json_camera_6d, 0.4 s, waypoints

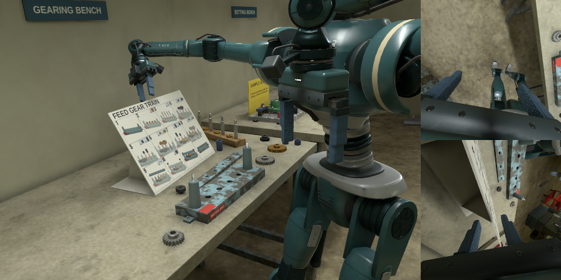R -233 -163 1261, 24 90 -36, 73 -41 -55, 40. L 161 6 559, 6 95 30, -40 -26 88, 110. Base. Camera 492, -6 -95 -30
{"right": {"position": [-0.233, -0.163, 1.261], "rotation": [0.639, 0.132, 0.758, 0.732, -0.407, -0.546], "gripper": 0.040}, "left": {"position": [0.161, 0.006, 0.559], "rotation": [-0.916, 0.174, -0.360, -0.395, -0.256, 0.882], "gripper": 0.110}, "base": [0.000, 0.000, 0.000]}

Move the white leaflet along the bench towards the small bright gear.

{"right": {"position": [-0.221, -0.115, 1.242], "rotation": [0.644, 0.134, 0.753, 0.729, -0.405, -0.552], "gripper": 0.025}, "left": {"position": [0.161, 0.006, 0.559], "rotation": [-0.916, 0.174, -0.360, -0.395, -0.256, 0.882], "gripper": 0.110}, "base": [0.000, 0.000, 0.000]}
